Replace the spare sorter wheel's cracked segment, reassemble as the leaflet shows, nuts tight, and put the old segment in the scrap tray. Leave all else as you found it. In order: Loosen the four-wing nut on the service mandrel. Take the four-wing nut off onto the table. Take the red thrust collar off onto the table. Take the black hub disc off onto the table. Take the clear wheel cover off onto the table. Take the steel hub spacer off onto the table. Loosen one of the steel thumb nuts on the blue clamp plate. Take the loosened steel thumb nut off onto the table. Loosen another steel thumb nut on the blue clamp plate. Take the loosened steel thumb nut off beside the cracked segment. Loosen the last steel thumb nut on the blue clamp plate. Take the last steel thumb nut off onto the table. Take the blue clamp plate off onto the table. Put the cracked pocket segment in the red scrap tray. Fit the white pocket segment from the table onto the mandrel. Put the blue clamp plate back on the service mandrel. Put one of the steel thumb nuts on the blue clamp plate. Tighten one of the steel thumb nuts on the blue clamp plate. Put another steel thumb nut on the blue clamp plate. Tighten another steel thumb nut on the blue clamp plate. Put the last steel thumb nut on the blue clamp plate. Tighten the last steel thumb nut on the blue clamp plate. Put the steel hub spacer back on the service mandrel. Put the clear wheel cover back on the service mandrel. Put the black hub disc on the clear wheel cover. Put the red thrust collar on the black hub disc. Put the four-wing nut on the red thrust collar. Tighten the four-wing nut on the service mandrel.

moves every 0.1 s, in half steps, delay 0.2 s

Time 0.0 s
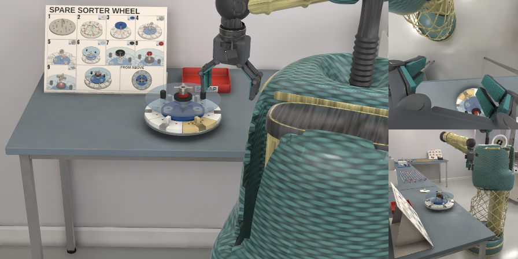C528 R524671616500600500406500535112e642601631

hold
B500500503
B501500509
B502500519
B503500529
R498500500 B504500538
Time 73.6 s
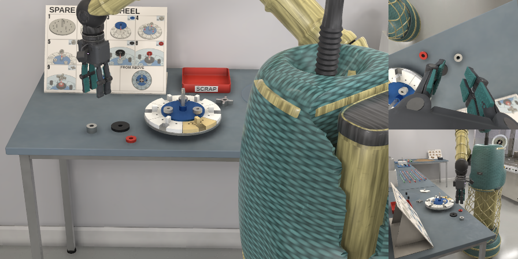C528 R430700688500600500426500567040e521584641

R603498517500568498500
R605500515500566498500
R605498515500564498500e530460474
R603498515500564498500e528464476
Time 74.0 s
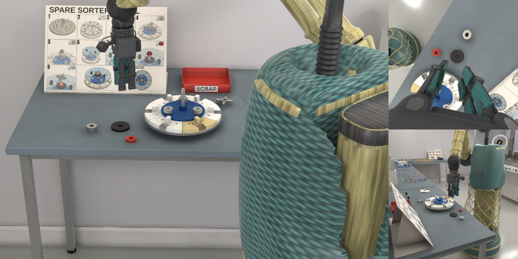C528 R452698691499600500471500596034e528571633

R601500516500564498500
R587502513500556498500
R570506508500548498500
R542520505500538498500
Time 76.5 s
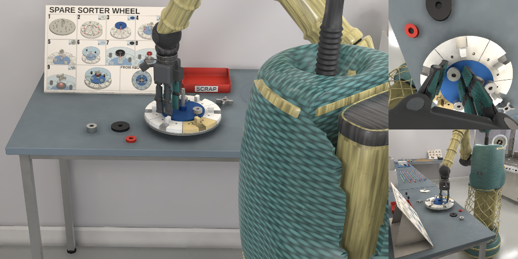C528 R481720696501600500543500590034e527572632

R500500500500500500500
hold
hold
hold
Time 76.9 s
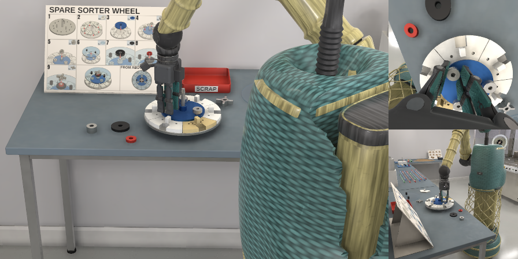C528 R481720696500600500543500590026e528572633

R500500498500476500500
R500500498500448500500
R500500498500418500500
R500500498498396500500
R502500498498384500500e564496570
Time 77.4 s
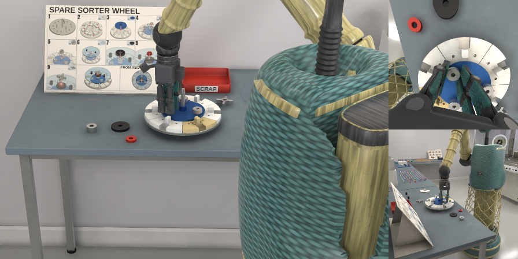C528 R481720696500600500526500597026e530571635

R502500498498382502500
R502500498496384502500
R502500498496384500500e566514574
R502500498496384500500
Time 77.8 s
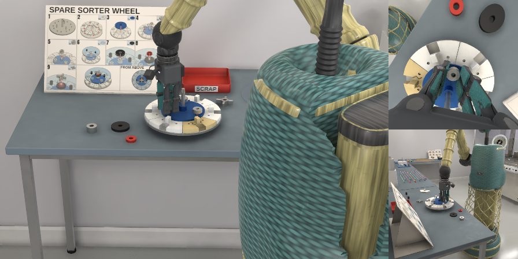C528 R481720696500600501447499585026e541570647

R502500498496382498500
R502500498496384498500e564530572
R502500498498384500500
R502500498496382500500e564540570
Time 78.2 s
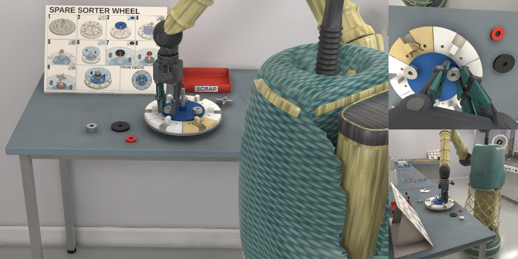C528 R481720696500600501401500514026e554573661

R502500498496384498500e563544567
R502500498498384500500
R502500498498382500500e557548559
R502500498496384500500
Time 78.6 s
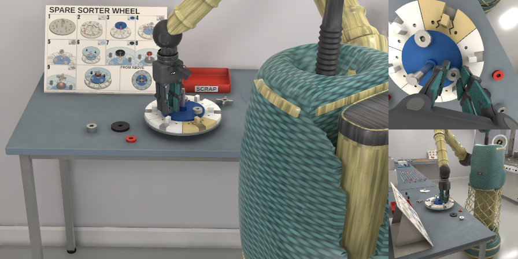C528 R481720696500600501425501434026e567581675

R504500498496384500500
R504500498496386500500e544552546
R502500498498388500500
R502500498498390500500e537552539
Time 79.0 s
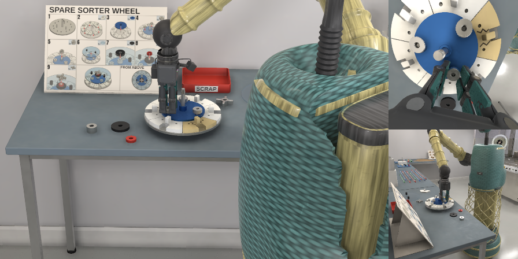C528 R482720696500600501503501400026e577590685

R502500496496390498500
R504500498496390498500e528546530
R504500496498392498500
R504500496498396498500e522542524
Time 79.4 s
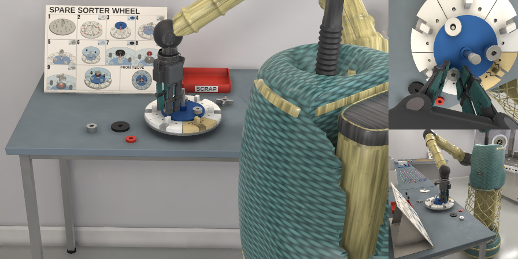C528 R482720696500600501575501434026e584600693

R504500496498396498500
R504500496498394498500e516538519
R502500496498392498500
R502500496498394498500e513534515
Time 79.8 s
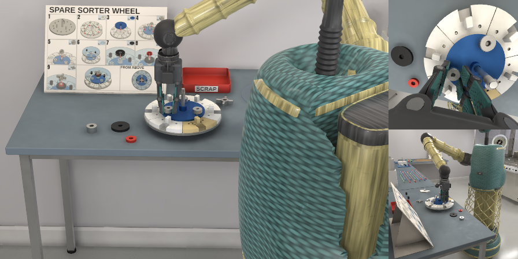C528 R482720696499600501600501508026e589608698

R502500496498394498500
R504500496498398496500e509530513
R504500496498414496500
R502500496498436498500
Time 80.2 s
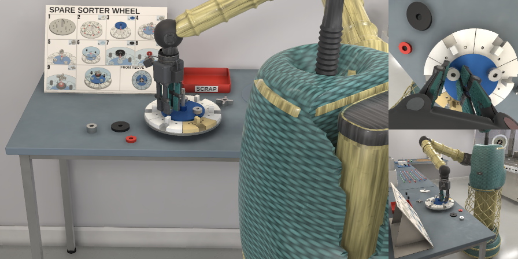C528 R482720696499600501564500577026e592615701

R502500496498464498500
hold
hold
hold
